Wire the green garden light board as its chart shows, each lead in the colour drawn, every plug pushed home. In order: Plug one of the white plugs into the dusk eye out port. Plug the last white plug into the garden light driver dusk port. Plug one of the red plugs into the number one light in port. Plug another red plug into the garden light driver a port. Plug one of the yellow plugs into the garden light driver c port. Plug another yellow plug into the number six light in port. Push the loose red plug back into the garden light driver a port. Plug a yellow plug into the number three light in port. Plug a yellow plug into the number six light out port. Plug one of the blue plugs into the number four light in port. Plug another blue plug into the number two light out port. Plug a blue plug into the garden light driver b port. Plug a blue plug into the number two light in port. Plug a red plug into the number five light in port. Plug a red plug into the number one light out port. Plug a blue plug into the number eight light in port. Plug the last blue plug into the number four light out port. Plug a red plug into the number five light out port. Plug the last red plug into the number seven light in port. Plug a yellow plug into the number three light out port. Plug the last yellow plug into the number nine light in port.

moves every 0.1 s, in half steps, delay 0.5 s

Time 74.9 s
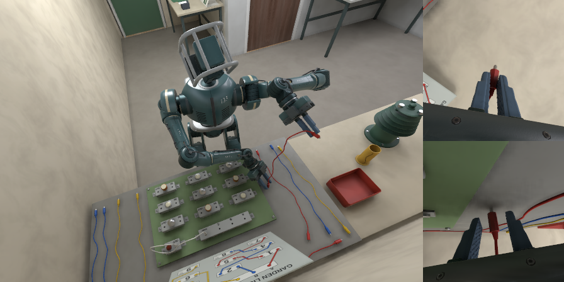C553 R558745351554565447561514578036e459684365 L582635352551534421558419502012e613642435

R500494500e502488499
R500466500
R500432500 L497506499
R498404497501500502500 L481532495500498507500
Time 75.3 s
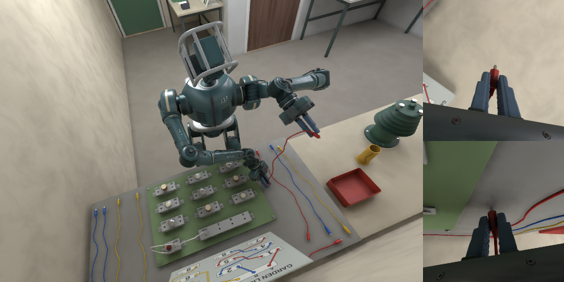C553 R558745351551569449560513579013e460682365 L582635352551534421558419502012e613642435

R491394489503498501500e477432486 L463562490499496514500
R471402468504496500500e453434482 L448586485499496522500
R452420445507494500500e431446479 L438600484500494531500
R436450422509494499500e416470479 L433606483499492536500e480504444
